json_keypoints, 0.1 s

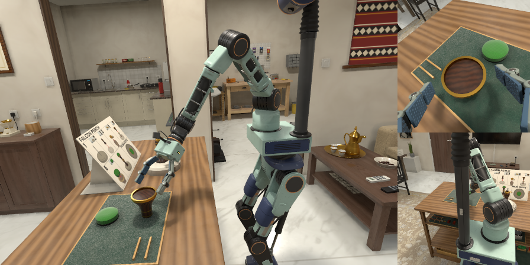R 571 332 119, 52 57 -64, 74 -68 0, 114. Camera 397 1028 525, -3 -95 -30, -100 5 -6
{"arm": {"points": [508.6, 264.0, 195.5, 521.7, 377.2, 118.7, 620.2, 286.5, 118.5]}}

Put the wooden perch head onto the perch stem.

{"arm": {"points": [520.2, 275.9, 181.2, 533.6, 389.1, 104.5, 632.0, 298.3, 104.5]}}
